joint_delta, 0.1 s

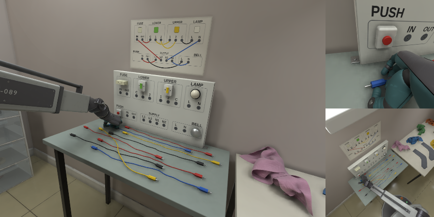R joints -32 70 133 -18 -31 72, 664 375 778, 7 47 -88, 95 -29 -8, 14, tips 17 24 104, 18 70 104, 6 36 87, -9 32 78, -18 32 71. Torso joints 667. Base. Camera 239 -446 1191, 70 65 -29, 70 -71 8

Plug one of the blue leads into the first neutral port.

R499500501507498497503t500499500i498504503m499501500r500500499l501500500 B500500500
